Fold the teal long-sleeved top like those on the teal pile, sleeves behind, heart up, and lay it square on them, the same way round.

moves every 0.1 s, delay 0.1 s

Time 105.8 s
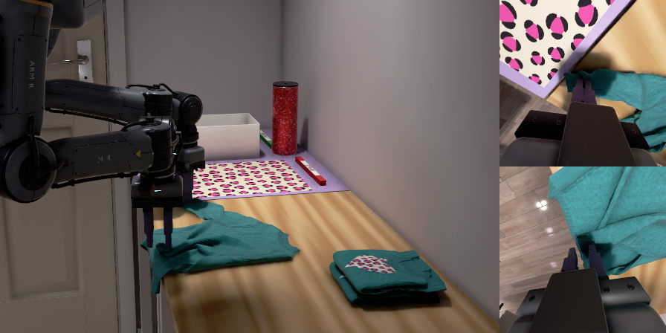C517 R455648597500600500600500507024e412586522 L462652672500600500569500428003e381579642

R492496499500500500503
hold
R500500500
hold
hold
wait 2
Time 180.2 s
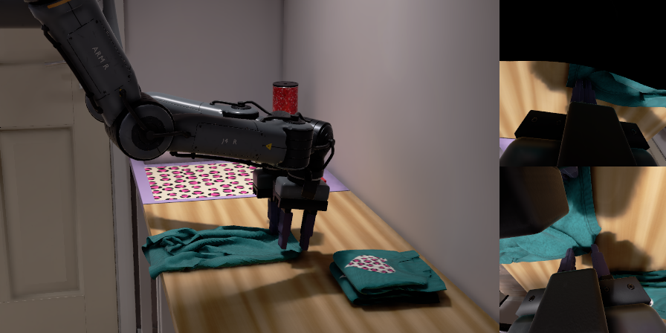C517 R520649596487599497597514520033e454578552 L514653627500600500402500480004e428587651

R502504501500509500500
R502503501500508500500
R501505500500505500500
R500508500500502500500
R499509500
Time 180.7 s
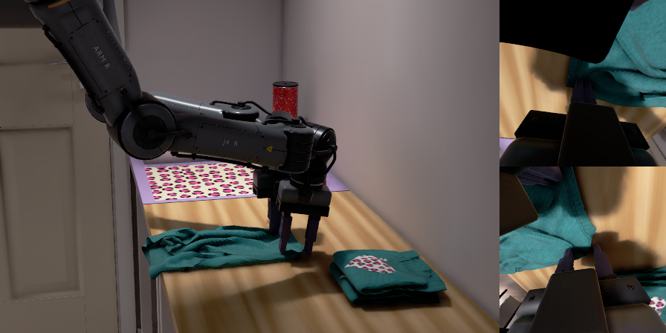C517 R521652596486599499599514507040e455578552 L514653627500600500402500480004e428587651

R499508500
hold
R499504499
hold
hold
R498504499500500500495
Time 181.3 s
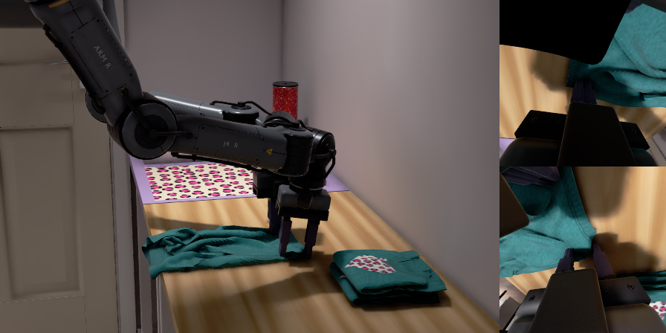C517 R521653596487599499599513507039e455578552 L514653627500600500402500480004e428586651

R498504499500500501489
R497504499500500501500
R496504499500500501483
hold
R495503499500500501490
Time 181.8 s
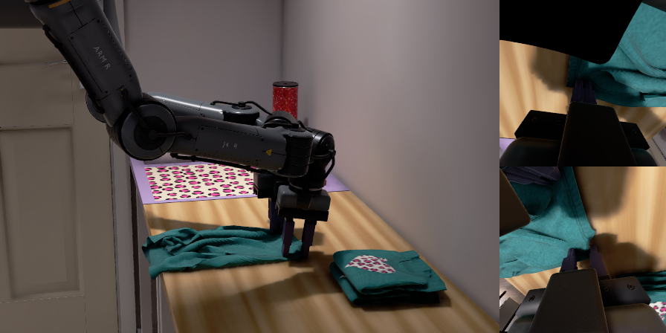C517 R521654596487599499599513507023e455578551 L514653627500600500402500480004e428587651

R495503499
R496503499500500500491
R496503499500500500491
R497503499500500500497
R497503499
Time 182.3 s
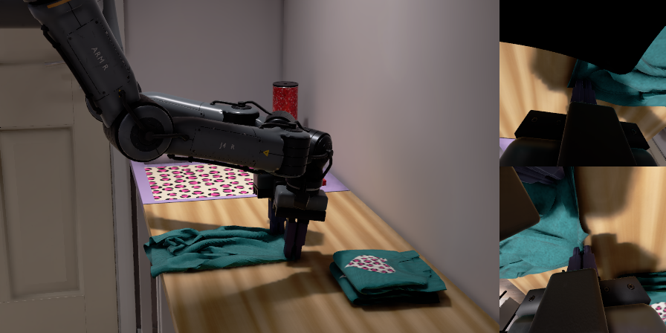C517 R520653596487599499599513507005e454579551 L514653627500600500402500480004e428587651

R497504499
R496504499
hold
R496503498500500501490
hold
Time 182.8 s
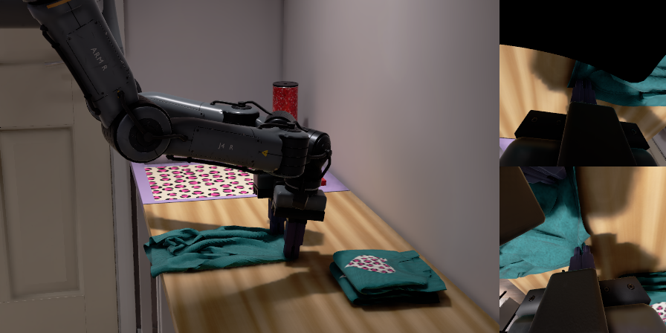C517 R519653596487599499599513507004e453579551 L514653627500600500402500480004e428587651

hold
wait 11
R497495498500499499500 L497494500
R495487498500497497500 L495486499
R495483498500496497500 L494483499
R497481499500497497500 L495483499
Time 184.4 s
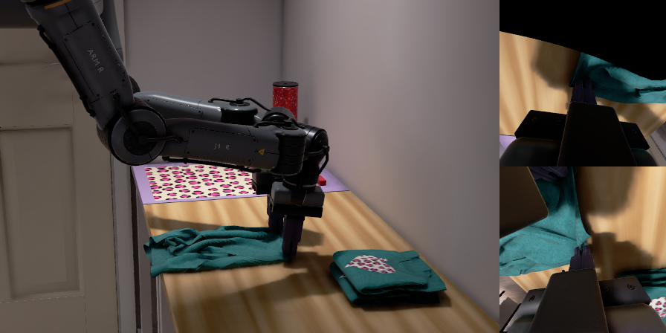C517 R518651596488599499599512509004e450580551 L513650627500600500402500480004e427587652

R496482499500497496500 L495484499500499500500
R493485498500496496500 L493486498
R491487497501496497500 L491487497
R492487497501496497500 L491487497
R492487498501496496500 L492487498
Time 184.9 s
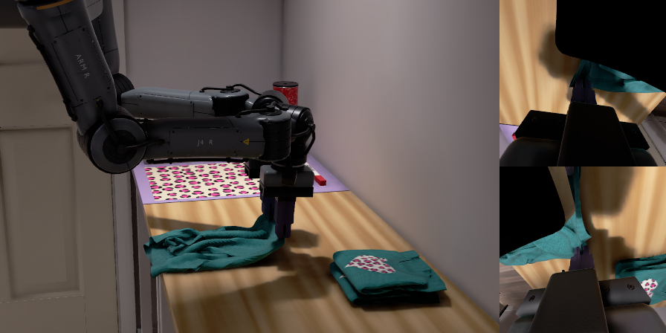C517 R514641595496600500599504517004e441583549 L509641626500600500402500479004e423587655

R491487498500496496500 L491487498
R489488497 L489487497
R487488496 L487488497
R486489496 L485489497
R486490496 L485489496
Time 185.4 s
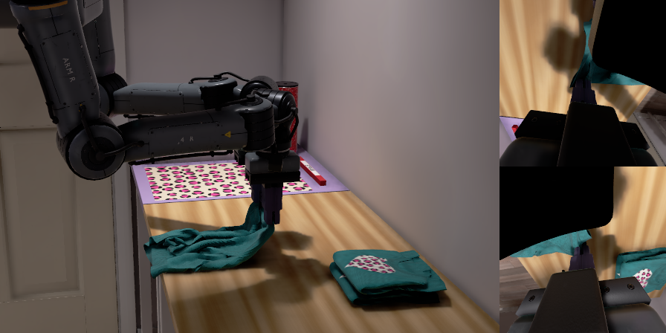C517 R509634593500600500598500521004e434585548 L504634624500600500402500479004e420587658

R486489497 L486489496
R487489497 L487490497
R492494498 L492494498
hold
R501500500 L500500500
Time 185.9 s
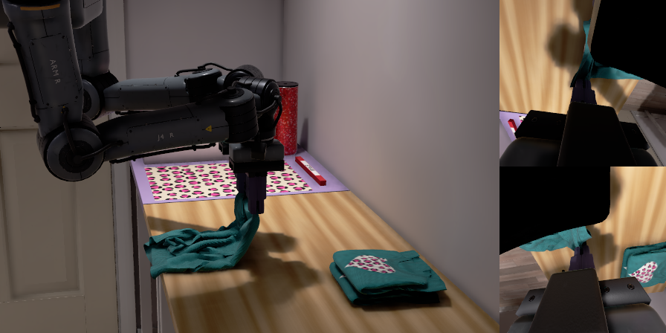C517 R502629592500600500598500521004e427586550 L496629623500600500402500479004e416587661

hold
hold
hold
hold
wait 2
Re500501494
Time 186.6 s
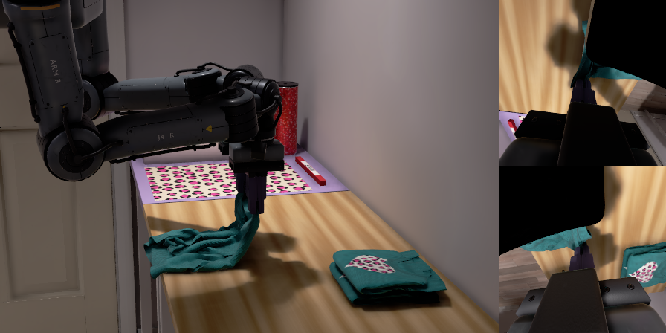C517 R502629592500600500598500521004e427586550 L496629623500600500402500479004e416587661

hold
Re500501493
hold
hold
hold
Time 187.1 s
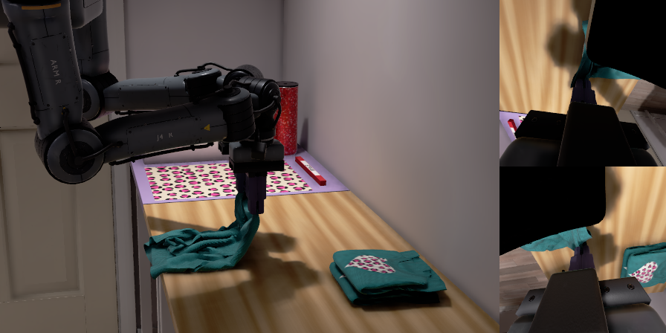C517 R502629592500600500598500521004e427586547 L496629623500600500402500479004e416587661

B498500500
B488498500
R499500500 B473494500
B460491500
B453490500
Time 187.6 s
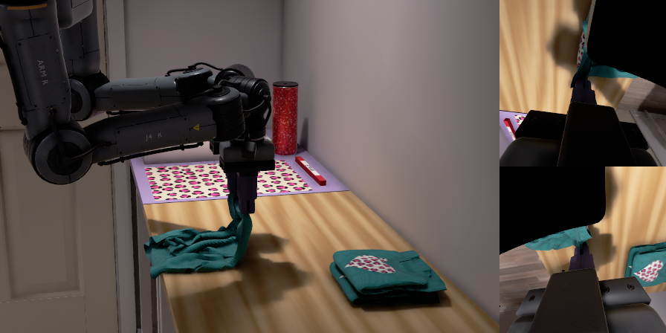C517 R495629590500600500598500521004e421586546 L489629621500600500402500479004e410587660

B454491500
B463493500
B478495500
hold
hold
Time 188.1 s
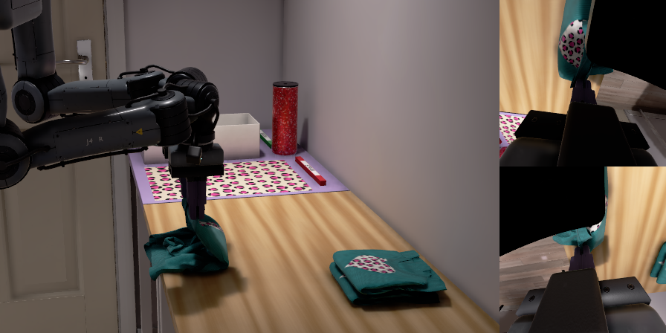C517 R474629585500600500598500521004e400586540 L469629616500600500402500479004e389587655

hold
hold
hold
hold
hold
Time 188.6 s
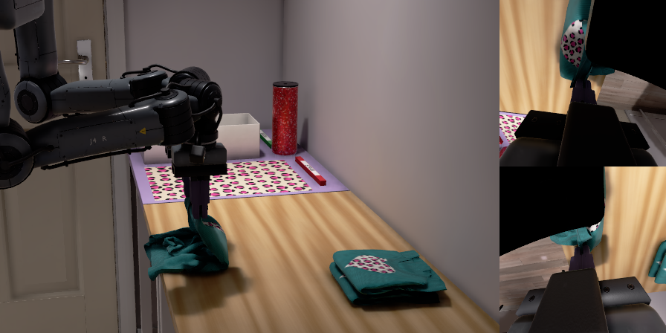C517 R476629585500600500598500521004e401586541 L470629616500600500402500479004e390587655

hold
hold
Re501501495
Re502501489
Re503501487
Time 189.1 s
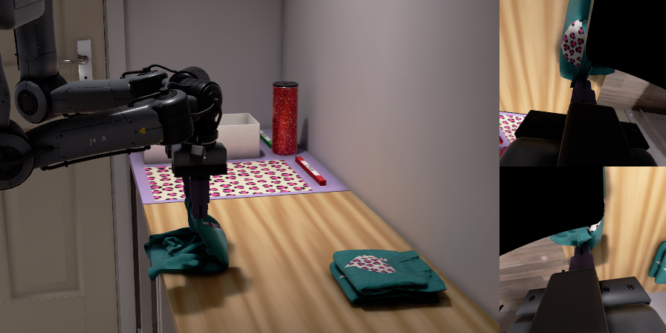C517 R476629585500600500598500521004e401586540 L470629616500600500402500479004e390587655

Re504501487
Re506501487
Re507501488
Re508500489
Re509500491
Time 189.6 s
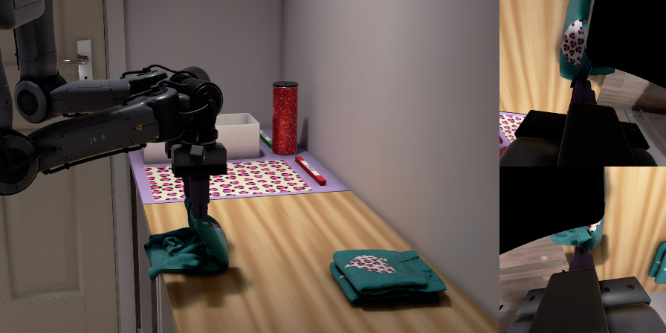C517 R476629585500600500598500521004e403587533 L470629616500600500402500479004e390587655

Re510499491
Re511499492
Re512498493
Re514498494
Re515497495
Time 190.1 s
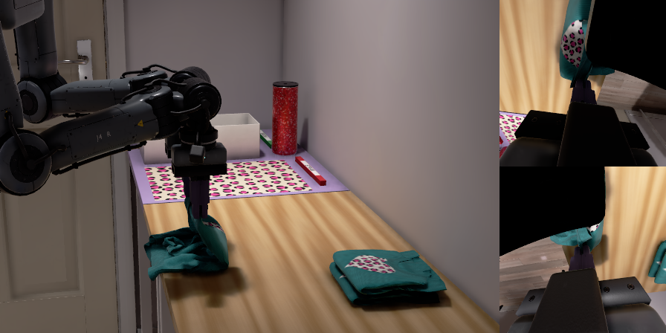C517 R476629585500600500598500521004e409586528 L470629616500600500402500479004e390587655

R499500500500500499500e512498494 L499501500500500499500
R496503499501500493500e499500488 L495504499502500494500
R491507498503500488500e485502481 L491507499503500488500
R488508499503500487500e480503479 L488508498503500486500
R489508499503500486500e481502478 L489507498503500486500
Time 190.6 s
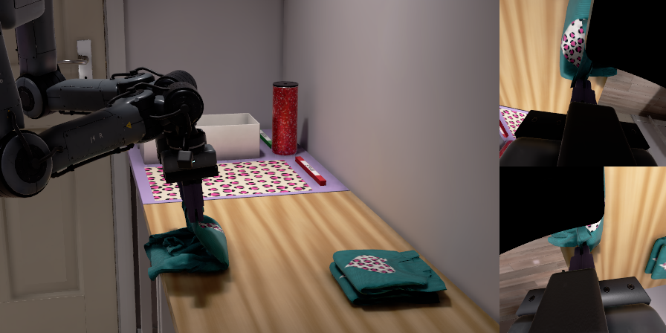C517 R473631585512599502597488521004e410586522 L468631616512599503403512479004e387586662

R492507498504500486500 L492506497503500486500
R491506498504500486500 L491506497502500487500
R490506499503500487500 L490506498502501488500
R492505498502500489500 L491505498502501489500
R494505499502500490500 L493505498502500490500
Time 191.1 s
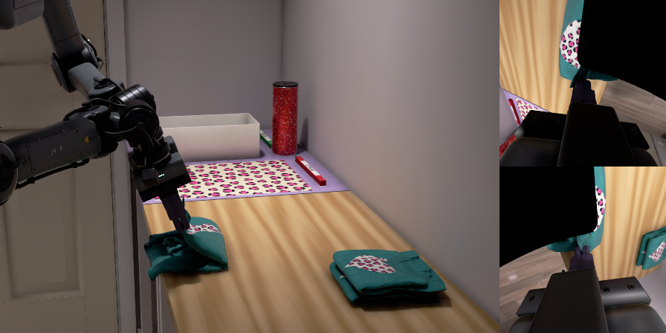C517 R468635584536593508591463519004e401586511 L462635615537593508409537481004e401577689

R495506499503500489500 L494506498502500490500
R494507498503500489500 L494507498502500490500
R494508498502500489500 L493508499503500490500e564469484
R495508498502500488500 L492509499503500489500e560472470
R494508499503500487500 L493509500503500488500e552479458
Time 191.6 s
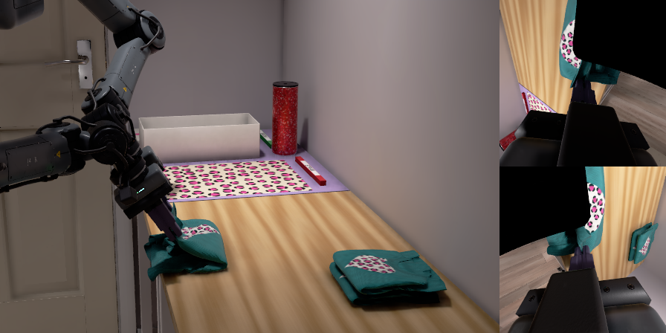C517 R465639583557581512580442517004e395584503 L458639614557581511420558483004e444556687

R492509498503500487500 L492509500504499487500e539487450
R492509498503500487500 L492508500504499487500e526494449
R493508498503500487500 L493508499504500487500e514502454
R493508498503500486500 L492508499504500487500e503509463
R493508498503500487500 L492507498503500487500e495514473
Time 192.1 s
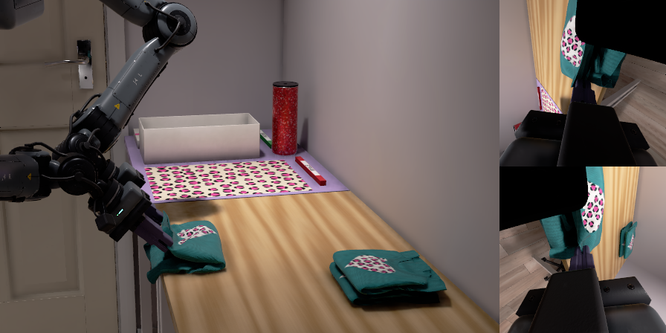C517 R461643583574566515565425514004e390583501 L455643614574566516436575487003e457552665

R495505499502500491500 L494505498502500491500e493512486
hold
hold
R501500500
hold
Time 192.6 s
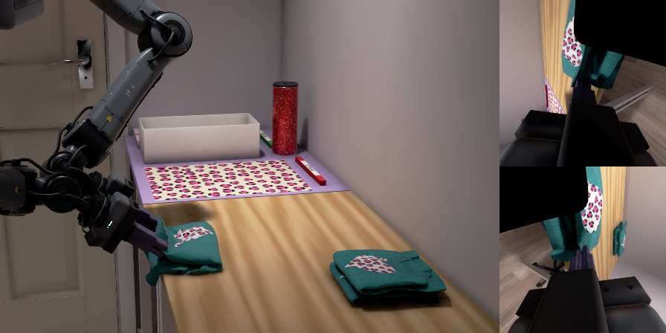C517 R460645582580557517556418512004e388583501 L453645614580557517444582488003e455557658

hold
hold
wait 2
R499503499 L499503500
R498505498500500500517 L497505500500500500517
R498504498
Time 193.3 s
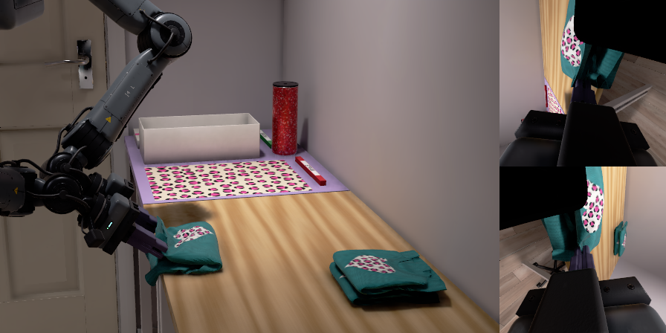C517 R459646582580557517556418512004e388583501 L452646614580557517444582488003e455557658

hold
L501500501
hold
hold
R498499500 L499499500
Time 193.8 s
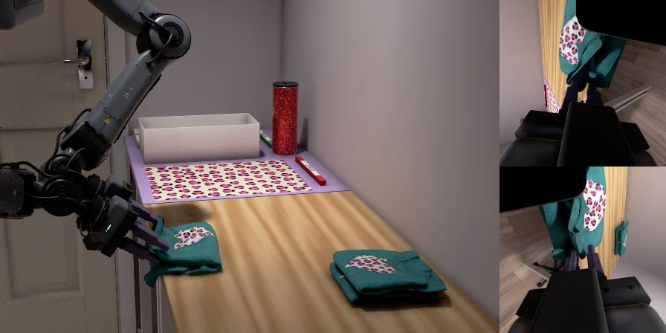C517 R459646582580557517556418512021e388583501 L452646614580557517444582488020e454558657

R492496497 L492496499
R484492494 L483492499e496504500
R480490493 L478490498500500500503e494507502
R480490494500500500504 L479490499500500500500e493507504
R483493494501500499500 L480488504499500502500e494505509
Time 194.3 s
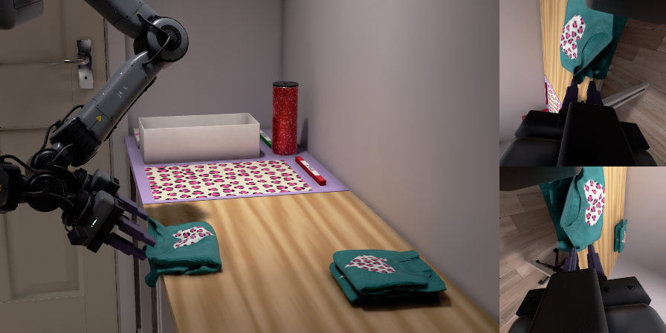C517 R452643579580558517556418512021e385582498 L445643613580557517444582488020e453559658

R484495493501500498507 L481486508499500503500e495502515
R485496493500500497500 L481485511499500503500e494502518
R484497493500500497503 L480485511499500503500e493502518
R484497493 L480485510499500504500e495501515
R485496493501500498500 L482487510500500504500e506494499
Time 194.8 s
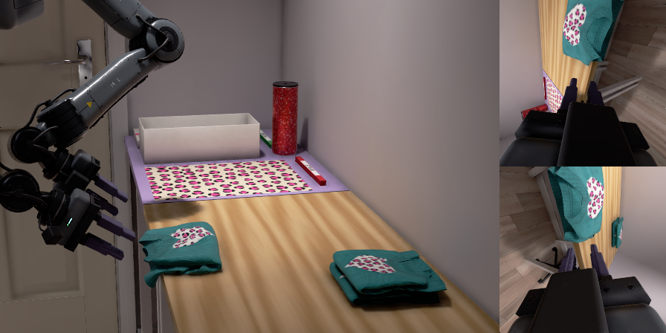C517 R443640575582554517553416511031e380580495 L434635618576562516439578487023e450561666

R491497496 L490492507e510492491
hold
hold
hold
R502507510501500494516
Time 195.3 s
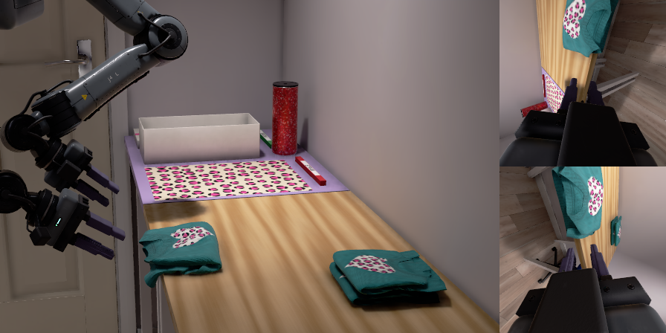C517 R440639574583553518552415511031e377579493 L430632620575564516437576487023e452559665

R504513521503500487532 L500500500
R504515527504500485500e488511539
R503515525503500485540e482508544
R502515523503500485526e485506548
R503515524503500485528e490504554
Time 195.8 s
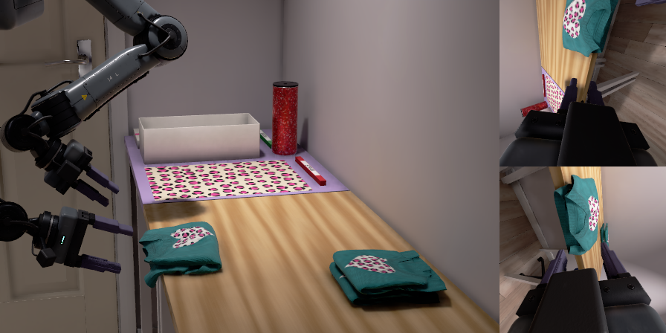C517 R442646585593530520530405506073e373583509 L430632620575564516437576487023e452559665

R503514523503500486500e495502559
R502513521503500487500e499498565
R500509514502500492500e501496549
R498505507
hold
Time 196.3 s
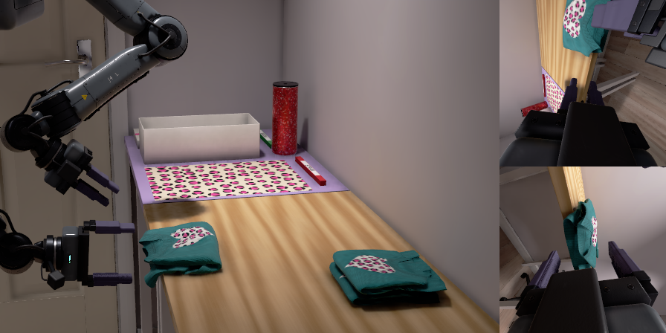C517 R443652596598508520508400501094e371583541 L430632621575564516437577487023e452559665

hold
hold
hold
R511500502
R523500504
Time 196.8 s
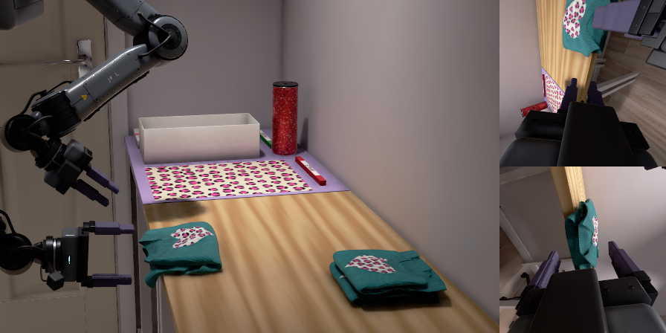C517 R443653596597509520509400502094e371583541 L430632620575564516437577487023e452559665

R528500506
R525499506
R514497504 L499500500
R503494501
R495493498
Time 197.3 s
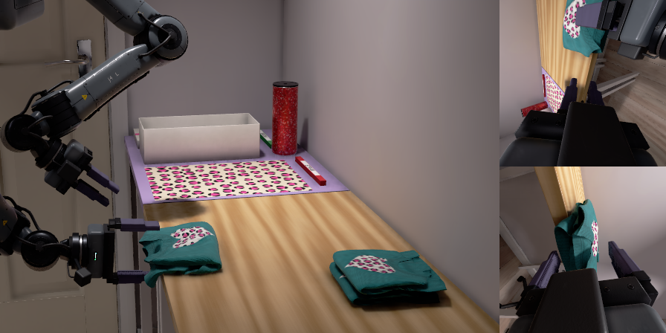C517 R455652598598509520509400501094e377584541 L430632621575564516437577487023e452559665

R492493498
R491492498
R491491498
R493491498
R495490499
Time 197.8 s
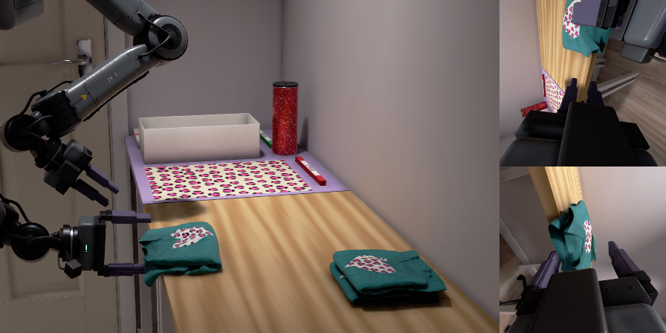C517 R450647597597509520509400501094e373585534 L430632620575564516437576487023e452559665

R497490499
R499490500
R503494500
R506497501
R508499502
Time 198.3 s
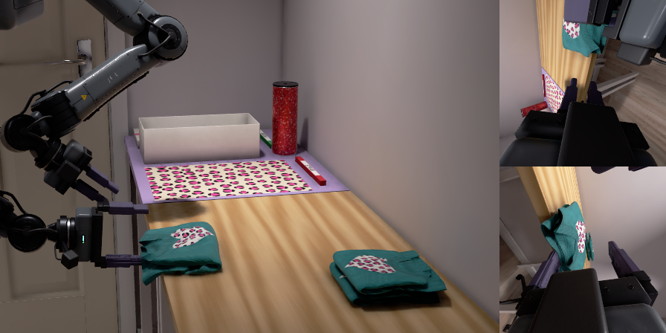C517 R450643597597509520509400502094e373585530 L430632620575564516437577487023e452559665

R508499502
R507499502
R507500502
R505500501
hold
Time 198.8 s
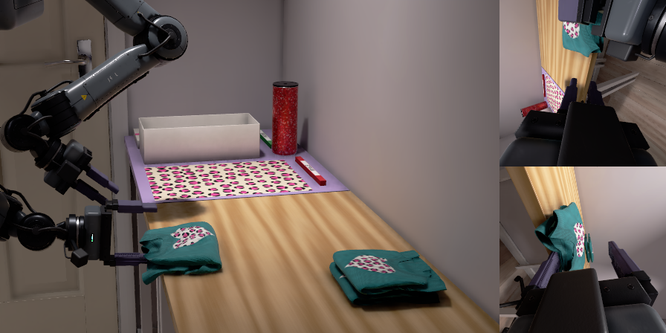C517 R454642598597509520509400502094e375585531 L430632620575564516437577487023e452559665

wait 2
R500500500500500500492
hold
R500499500
hold
R500501500500500500492
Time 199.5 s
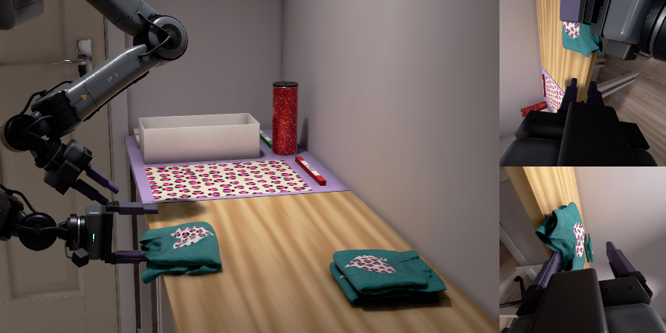C517 R454642598597509520509400502086e375585530 L430632620575564516437577487023e452559665

R499503500
R499504500500500500492
R500505500
R500505500500500500492
R500504500
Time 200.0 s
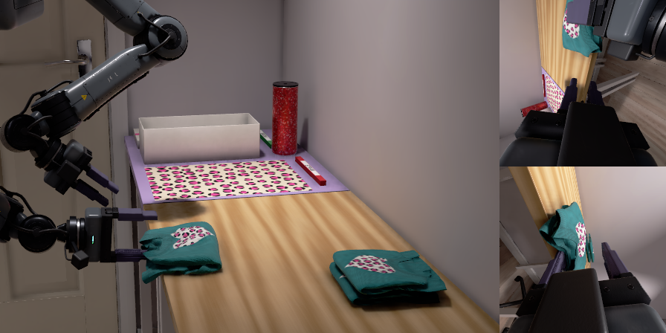C517 R454644598597509520509400502070e375585532 L430632620575564516437577487023e452559665

R500504500500500500492
R500505500
R500505500500500500492
R499504500
R499504500500500500492
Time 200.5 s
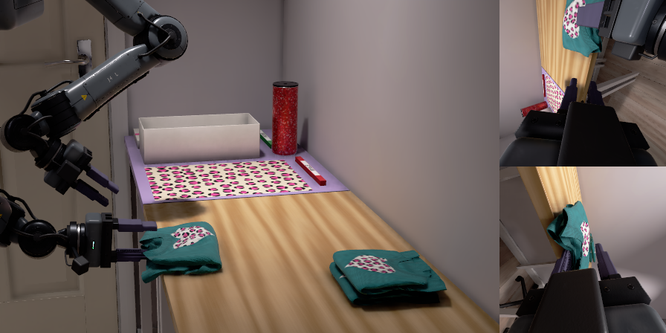C517 R454646598597509520509400502046e375585534 L430632620575564516437577487023e452559665

R499505500
R500505500500500500492
R500504500
R500504500500500500492
R500505500
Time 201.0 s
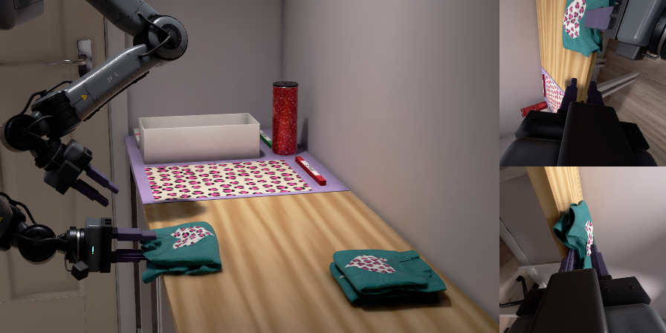C517 R454649598597509520509400501030e376585537 L430632620575564516437577487023e452559665

R500505500500500500492
R499504500
R499504500500500500486
R499505500
R500504500
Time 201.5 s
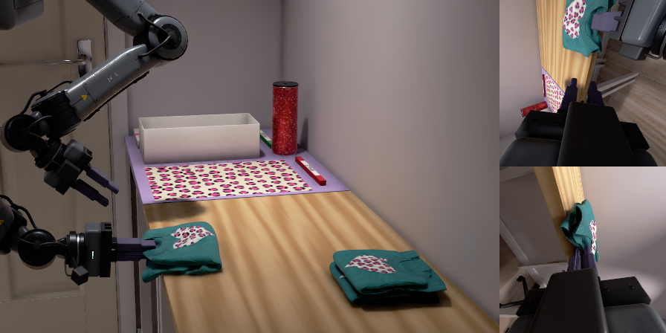C517 R453651598597509521509400502004e376584540 L430632620575564516437577487023e452559665

R500503500
R500502500
R500502500
hold
hold
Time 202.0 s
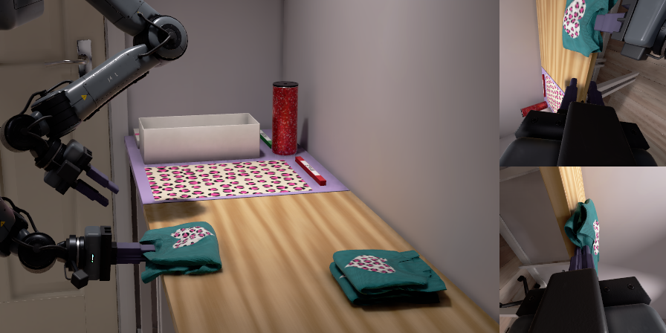C517 R453653598597509520509400502004e377584542 L430632620575564516437577487023e452559665

hold
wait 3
R501495499499500505500
R500489499498500510500
R498487499497500512500
R498486501497500512500
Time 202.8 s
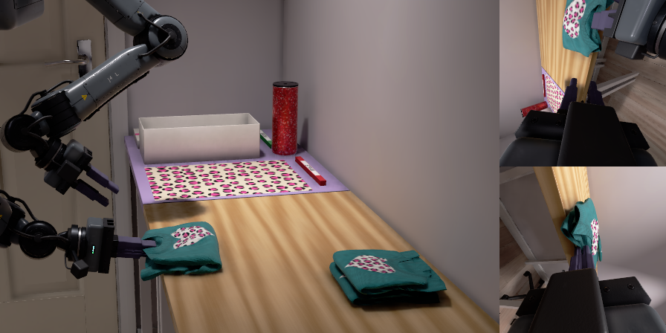C517 R453650597596519520518402504004e375585534 L430632620575564516437576487023e452559665

R501486502497499512500
R503487501497499512500e503500478
R504488500498500512500
R505487501498500512500
R505488502497500512500
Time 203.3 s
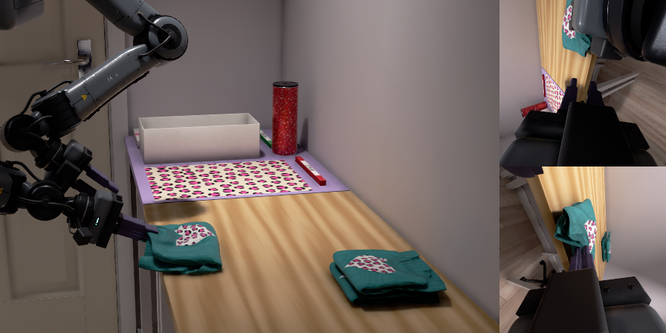C517 R454643598589542519541409509004e375585520 L430632620575564516437577487023e452559665

R506488501497500512500
R506489501497500512500
R506489501497500512500
R507489502498501512500
R508489502498501513500
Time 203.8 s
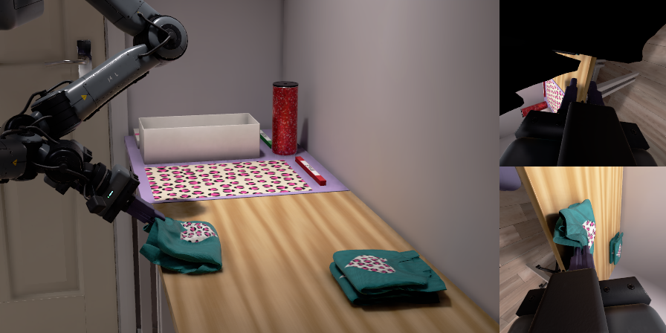C517 R457636599577562516560421513004e375585519 L430632620575564516437577487023e452559665

R508490502497500513500
R507490502497500511500
R504494501498500507500
hold
hold
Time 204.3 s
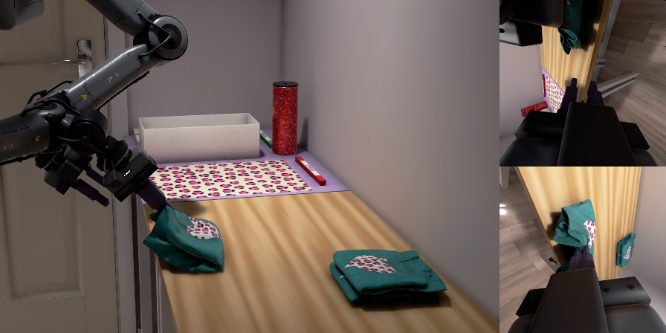C517 R461632599564576514574435516004e378586525 L430632621575564516437577487023e452559665

hold
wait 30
L500499500
Re502497498 L500496500e501496500
Re502493497 L500493500e500492500
R501501500e501490498 L500491500e500490500
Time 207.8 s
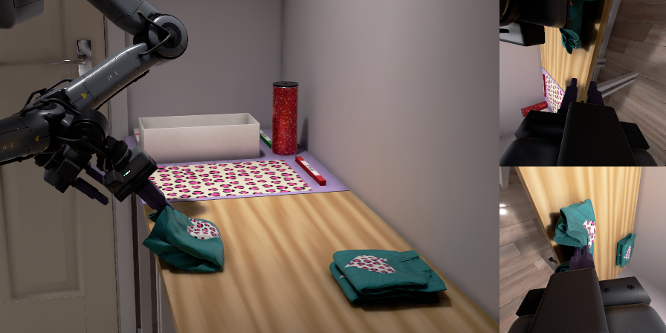C517 R461632599564575514574434516004e378585525 L430630621575564516437576487023e452558665

Re500489498 L500490500e500489500
Re500486498 L500487500e500486500
Re501484498 L500484500e500483500
Re501482498 L500483500e500482500
Re501481499 L500482500e500481500
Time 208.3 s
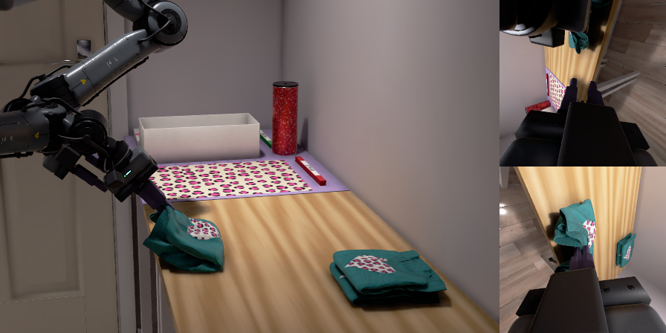C517 R461632599564575513574434516004e379578524 L430623621575564516437576487023e452551665

Re501480499 L500480500e500480500
Re502480500 L500479500e500479500
Re502480501 L500479500e500479500
Re502480502 L500479500e500479500
Re502480502 L500480500e500479500
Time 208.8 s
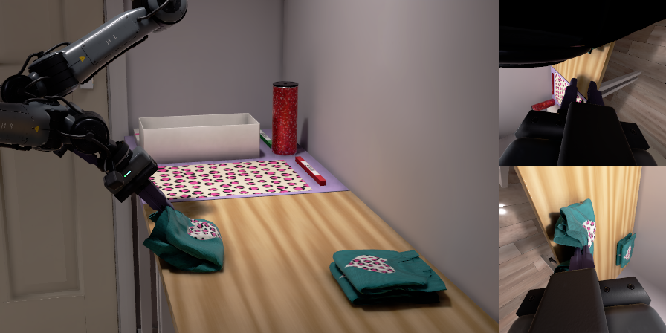C517 R461632599564575513574434516004e380567525 L430612620575564516437576487023e452540665

Re503480503 L500481500e500479500
Re503481504 L500482500e500480500
Re502483504 L500483500e500482500
R500499500e502485503 L500485500e500485500
Re502488503 L500487500e500487500
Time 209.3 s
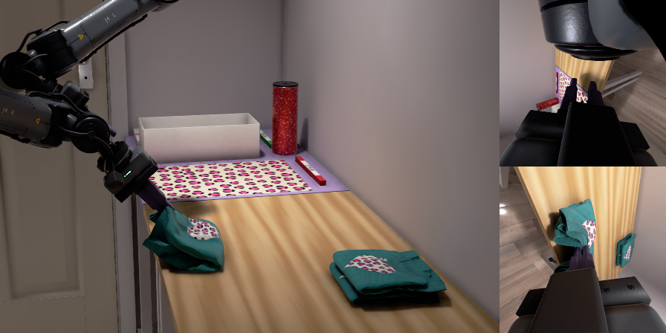C517 R461632599564575514574434516004e381557527 L430601621575564516437576487023e452529665

R500499500e502490502 L500489500e500489500
Re502492502 L500491500e500491500
L500494500e500494500
hold
hold
